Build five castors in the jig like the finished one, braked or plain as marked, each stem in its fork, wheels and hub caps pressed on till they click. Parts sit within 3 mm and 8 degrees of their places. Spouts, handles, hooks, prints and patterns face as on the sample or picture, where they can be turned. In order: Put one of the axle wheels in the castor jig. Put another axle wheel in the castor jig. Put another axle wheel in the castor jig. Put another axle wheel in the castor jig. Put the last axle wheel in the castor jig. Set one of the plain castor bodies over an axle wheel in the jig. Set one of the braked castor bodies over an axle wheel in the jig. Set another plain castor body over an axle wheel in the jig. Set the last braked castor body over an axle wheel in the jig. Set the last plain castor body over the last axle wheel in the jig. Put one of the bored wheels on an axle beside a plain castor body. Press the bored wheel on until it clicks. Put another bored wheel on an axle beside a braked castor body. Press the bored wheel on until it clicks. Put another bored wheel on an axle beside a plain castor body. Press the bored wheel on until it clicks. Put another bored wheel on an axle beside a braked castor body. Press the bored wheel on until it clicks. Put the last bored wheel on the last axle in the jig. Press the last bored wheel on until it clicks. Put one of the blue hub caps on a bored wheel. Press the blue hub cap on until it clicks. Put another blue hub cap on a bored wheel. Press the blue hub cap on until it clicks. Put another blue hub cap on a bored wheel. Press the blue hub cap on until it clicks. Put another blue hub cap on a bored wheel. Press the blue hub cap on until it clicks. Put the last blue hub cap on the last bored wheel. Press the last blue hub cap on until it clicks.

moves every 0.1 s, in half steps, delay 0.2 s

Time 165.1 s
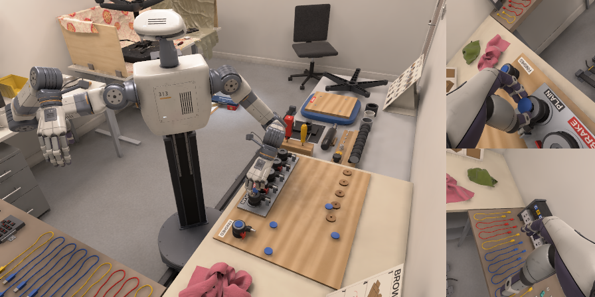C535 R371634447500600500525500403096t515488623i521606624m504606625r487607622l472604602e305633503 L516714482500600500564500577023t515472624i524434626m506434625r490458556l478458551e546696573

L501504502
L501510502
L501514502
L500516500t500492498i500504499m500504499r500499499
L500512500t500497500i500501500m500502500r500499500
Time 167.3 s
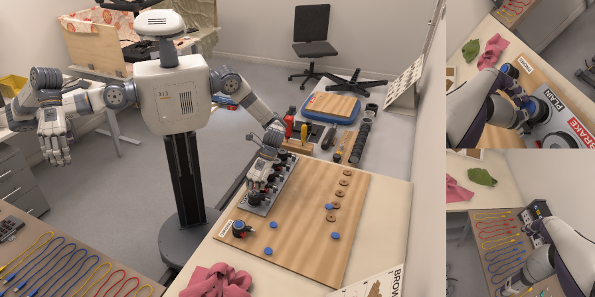C535 R371634447500600500525500403096t515488623i521606624m504606625r487607622l472604602e305633503 L516714482500600501563500578006t515465624i524444625m506443625r490460566l479461559e546696572

L500512500t500495500
L501518502t500497499i499502499m500501499
L503524503t501490497i498505498m500504498r500500498l500499498
L504532505t502483493i497508497m499508496r500500497l501500497
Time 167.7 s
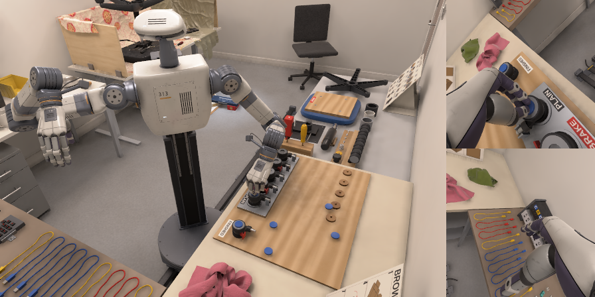C535 R371634447500600500525500403096t515488623i521606624m504606625r487607622l472604602e305633503 L516715482500600501563500578000t515461625i524449626m506449625r490460566l479461560e546696573

L506536504t503479492i497510496m499509496l501500497
L505538502r500500497l501500497
Lt503481492i498509496r500500497
Lr500500497l500500498
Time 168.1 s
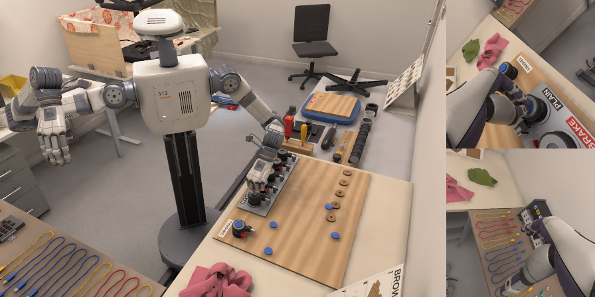C535 R370633448500600500525500403096t515488623i521606624m504606625r487607622l472604602e305633503 L516716482500600499563501578000t514458624i523450625m506452624r490460564l479461557e546696574

Lr500500497l500500498
hold
L503532501r500499497l500499498
L502522499
L502514499e493506498
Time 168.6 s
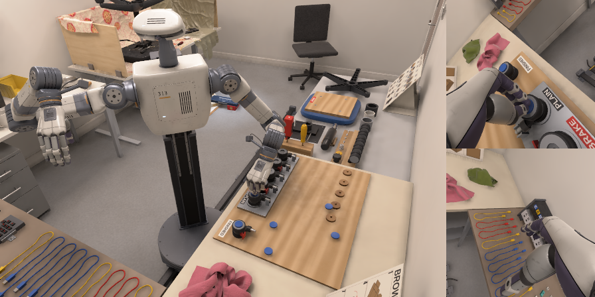C535 R370634448500600500525500403096t515488623i521606624m504606625r487607622l472604602e305633503 L516716482500600499563501578000t515458624i523451625m506452624r491460559l479461553e546696574

L501504497r499499499l500499499
L500492496500502500500t502485494i498506498m500504497l500499500
L501476491499506498500t501500499i501494501m501493500r500500503l500500503
L503470469499508498500t500516501i501486500m501480501r500501504
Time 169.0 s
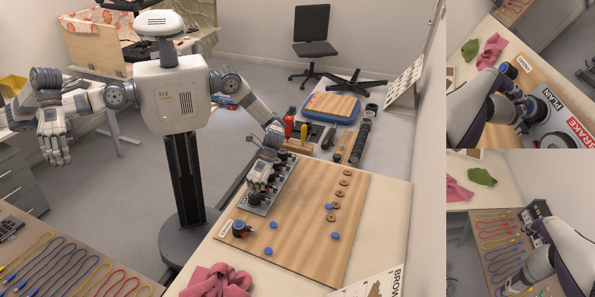C535 R370634447500600500525500403096t515488623i521606624m504606625r487607622l472604602e304633503 L516716482500600500563500578000t515457623i523451625m506452624r490459557l479460552e545697573

L507482433500508500500t500522501i501482500m500483500r500501508l500502506
L511502400500508500500i500482500m500483501e501506397
L514516385500510500500l500501504e490506390
L515522383500510500500e486502390
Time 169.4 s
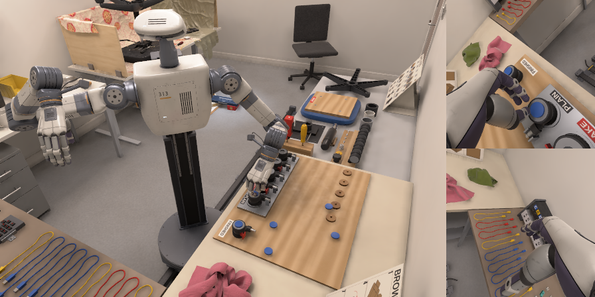C535 R370633447500600500525500403096t515488623i521606624m504606625r487607622l472604602e304632503 L517712476500600500566500575016t515469624i524439625m507436625r490460562l478460556e548696565

L514522385498508501500l501500501e483496395
L514522385498508501500e480490396
L513522384498508501500
L515522387497508499500
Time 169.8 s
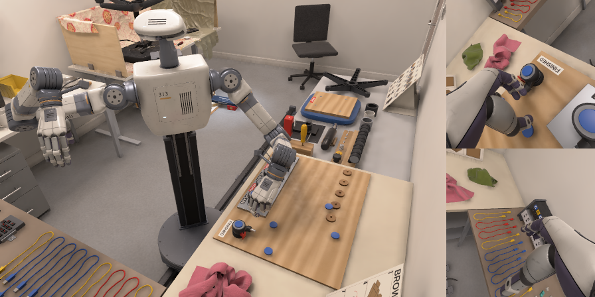C535 R371634447500600500525500403096t515488623i521606624m504606625r487607622l472604602e304632504 L520715453500600501571499571036t515479624i524428625m507428625r490460566l478461559e546696543

L513522394497508499500
L511516417
L506510444500504500500
L504506471
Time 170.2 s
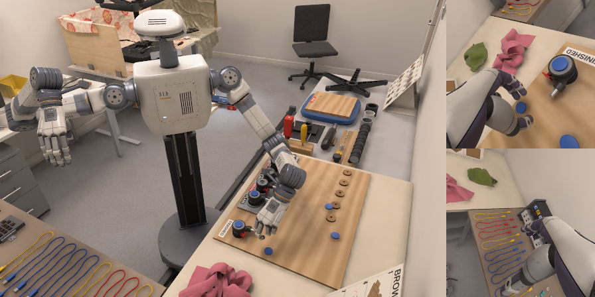C535 R371634447500600500525500403096t515488623i521606624m504606625r487607622l472604602e304632503 L522719431500600500575500566036t515479624i524428625m507427625r490460566l479461560e542692523

L501504487
hold
hold
hold
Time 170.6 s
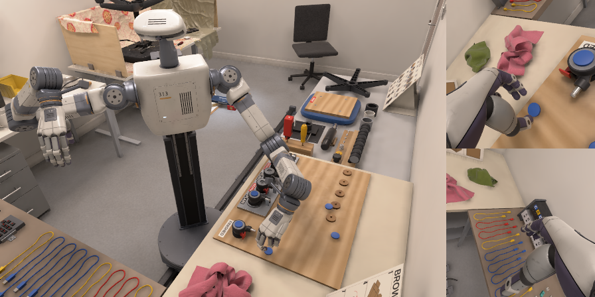C535 R370634447500600500525500403096t515488623i521606624m504606625r487607622l472604602e304632503 L523721423500600501576500565036t515479624i524428625m507427625r490460566l479461560e539688515

L500512500
L500524500
L500540500498498501500
L500546500
L500542500
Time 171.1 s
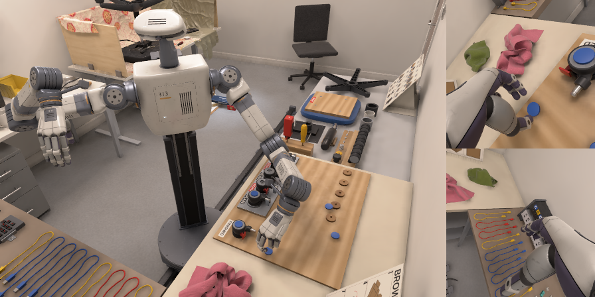C535 R370634447500600500525500403096t515488623i521606624m504606625r487607622l472604602e304632503 L523723423500600500576500565036t515479624i524428625m507427625r490460566l479461560e539689516

L500528500t500494500i500505500m500506500
L500516500t500490500m500510500
L500510500t500495500i500505500m500505500
Lt500499500i500505500m500502500
